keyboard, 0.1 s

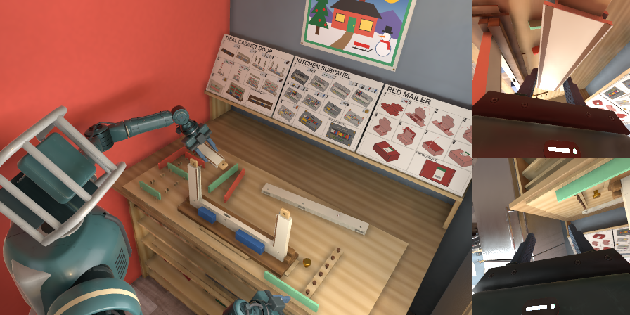R 186 989 594, 76 53 38, -45 0 89, 66. L -81 929 1239, 53 85 -3, 67 -41 62, 49. Base. Camera 1154, 2 61 80, 100 -3 0

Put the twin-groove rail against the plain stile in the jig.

L> d9 r11 s3 i3 e2 x10
